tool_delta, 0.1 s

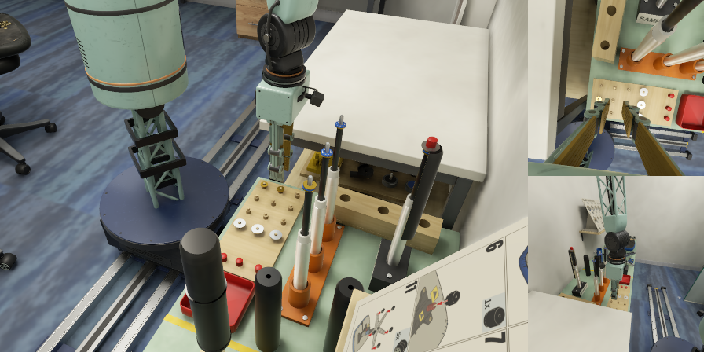R 41 643 782, -1 100 -1, -39 -1 -92, 32. Base. Camera 799, 0 65 76, 100 0 0

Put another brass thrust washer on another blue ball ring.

R490464539501501500500 B500500500
